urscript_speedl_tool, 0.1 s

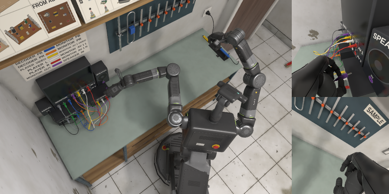R 482 1075 904, 0 100 0, -40 0 92, 8, tips 18 31 106, 18 64 108, 7 43 74, -10 40 66, -22 39 60. L -185 1432 760, -33 87 37, 75 0 67, 0, tips 18 -36 106, 19 -57 108, 7 -45 63, -10 -43 56, -22 -42 51. Base. Camera 1604, 6 89 45, 100 -6 0

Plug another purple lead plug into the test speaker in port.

speedl(in_tool([0.000, 0.000, 0.000, 0.00, 0.00, 0.00]), a=5) # right
rq_move(233) # right
set_thumb([0.000, 0.000, 0.000]) # right
set_index([0.000, 0.000, 0.000]) # right
set_middle([0.000, 0.000, 0.000]) # right
set_ring([0.000, 0.000, 0.000]) # right
set_little([0.000, 0.000, 0.000]) # right
speedl(in_tool([0.056, 0.036, 0.107, -0.12, -0.02, 0.23]), a=5) # left
rq_move(255) # left
set_thumb([0.000, 0.000, 0.000]) # left
set_index([-0.003, -0.005, 0.010]) # left
set_middle([0.000, 0.000, 0.000]) # left
set_ring([0.000, 0.000, 0.000]) # left
set_little([0.000, 0.000, 0.000]) # left
set_base([0.000, 0.000, 0.00])
